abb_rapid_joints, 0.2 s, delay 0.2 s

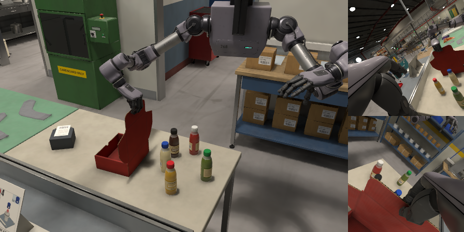R joints 16 56 98 94 -100 -69, 431 -441 324, 0 0 -100, 8 100 0, 0, tips 15 39 124, 21 51 126, 5 51 124, -11 49 122, -28 48 109. L joints 38 32 107 92 -93 -26, 533 226 503, 8 -44 -89, -34 83 -44, 96, tips 15 12 123, 26 -105 124, 5 -106 125, -16 -106 122, -40 -102 103. Torso joints 720. Base. Camera 1575 4 966, -85 -19 -49, -22 98 -1
T_ROB_R: MoveAbsJ [16.0,55.5,97.6,94.4,-99.7,-69.0], vmax, fine, tool0;
T_ROB_R: g_MoveTo 0.0;
T_ROB_R: Set_thumb [15.0,38.8,124.1];
T_ROB_R: Set_index [20.7,50.9,125.8];
T_ROB_R: Set_middle [5.0,50.9,123.7];
T_ROB_R: Set_ring [-10.9,49.2,122.0];
T_ROB_R: Set_little [-28.4,48.5,109.5];
T_ROB_L: MoveAbsJ [37.6,32.5,107.5,92.0,-92.8,-26.3], vmax, fine, tool0;
T_ROB_L: g_MoveTo 96.0;
T_ROB_L: Set_thumb [15.0,12.0,123.1];
T_ROB_L: Set_index [25.9,-105.5,124.4];
T_ROB_L: Set_middle [5.0,-106.2,125.3];
T_ROB_L: Set_ring [-16.1,-106.4,121.7];
T_ROB_L: Set_little [-39.7,-102.1,103.2];
Set_torso [719.6];
Set_base [0.0,0.0,0.0];

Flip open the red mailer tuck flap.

T_ROB_R: MoveAbsJ [20.4,51.7,93.5,87.8,-97.1,-61.2], vmax, fine, tool0;
T_ROB_R: g_MoveTo 0.5;
T_ROB_R: Set_thumb [20.0,72.2,106.8];
T_ROB_R: Set_index [18.7,29.5,115.7];
T_ROB_R: Set_middle [5.0,45.2,120.8];
T_ROB_R: Set_ring [-11.0,44.7,119.8];
T_ROB_R: Set_little [-28.6,46.5,108.7];
T_ROB_L: Set_index [25.9,-105.4,124.4];
